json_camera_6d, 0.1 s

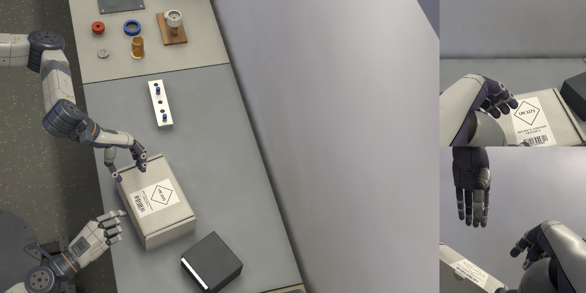R -254 191 1463, 60 -20 77, 44 -72 -53, 30, tips 15 16 125, 15 78 125, 6 44 74, -10 40 66, -21 39 60. L -225 64 1489, 23 86 46, -85 41 -33, 48, tips 15 -15 124, 21 -78 125, 4 -78 125, -12 -79 122, -27 -80 109. Camera 1503, 8 -52 -85
{"right": {"position": [-0.254, 0.191, 1.463], "rotation": [-0.665, -0.662, 0.346, 0.443, -0.723, -0.531], "gripper": 0.030, "thumb": [0.015, 0.016, 0.125], "index": [0.015, 0.078, 0.125], "middle": [0.006, 0.044, 0.074], "ring": [-0.010, 0.040, 0.066], "little": [-0.021, 0.039, 0.060]}, "left": {"position": [-0.225, 0.064, 1.489], "rotation": [0.471, 0.311, -0.825, -0.851, 0.408, -0.332], "gripper": 0.048, "thumb": [0.015, -0.015, 0.124], "index": [0.021, -0.078, 0.125], "middle": [0.004, -0.078, 0.125], "ring": [-0.012, -0.079, 0.122], "little": [-0.027, -0.080, 0.109]}}

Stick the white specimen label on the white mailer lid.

{"right": {"position": [-0.252, 0.200, 1.427], "rotation": [-0.665, -0.662, 0.346, 0.441, -0.722, -0.533], "gripper": 0.032, "thumb": [0.015, 0.015, 0.124], "index": [0.015, 0.079, 0.125], "middle": [0.006, 0.044, 0.074], "ring": [-0.010, 0.040, 0.066], "little": [-0.021, 0.039, 0.060]}, "left": {"position": [-0.232, 0.029, 1.489], "rotation": [0.471, 0.314, -0.824, -0.851, 0.406, -0.332], "gripper": 0.050, "thumb": [0.015, -0.014, 0.124], "index": [0.021, -0.079, 0.125], "middle": [0.004, -0.079, 0.125], "ring": [-0.013, -0.080, 0.122], "little": [-0.027, -0.082, 0.109]}}
